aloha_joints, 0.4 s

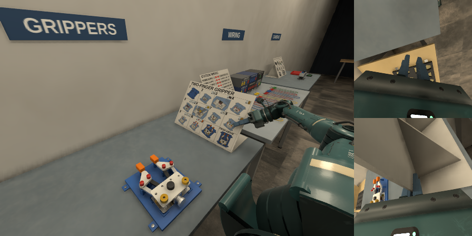R joints 123 103 -125 49 -36 73 -50, 343 -712 127, 76 32 -56, 0 -87 -50, 3. L joints 112 77 -97 117 -79 101 -80, 370 349 200, 0 0 -100, -86 51 0, 19. Torso joints 344. Base. Head -44 28. Camera 96 -63 500, 64 -61 -47, -69 -73 0
[1.951, 1.341, -1.692, 2.038, -1.377, 1.755, -1.399, 0.17, 2.139, 1.791, -2.189, 0.859, -0.636, 1.271, -0.869, 0.03, 0.344, 0.000, 0.000, 0.000, -0.760, 0.492]

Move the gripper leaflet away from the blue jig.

[1.951, 1.343, -1.692, 2.038, -1.377, 1.755, -1.400, 0.17, 2.074, 1.800, -1.962, 0.900, -0.763, 1.336, -0.748, 0.00, 0.344, 0.000, 0.000, 0.000, -0.758, 0.493]
